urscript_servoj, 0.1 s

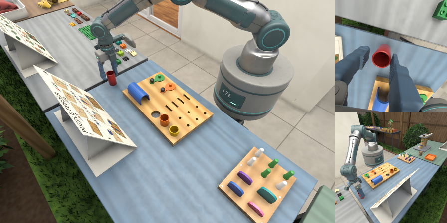R joints 44 62 61 0 58 -134, 543 -493 66, -1 2 -100, -100 1 1, 53. Torso joints 162. Base. Camera 853 294 729, -41 -47 -78, -76 65 1
servoj([0.7672, 1.0762, 1.0646, 0.0040, 1.0189, -2.3302])
rq_move(105)
set_torso([0.162])
set_base([0.000, 0.000, 0.0000])

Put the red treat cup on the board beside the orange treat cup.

servoj([0.7660, 1.0843, 1.0618, 0.0034, 1.0115, -2.3287])
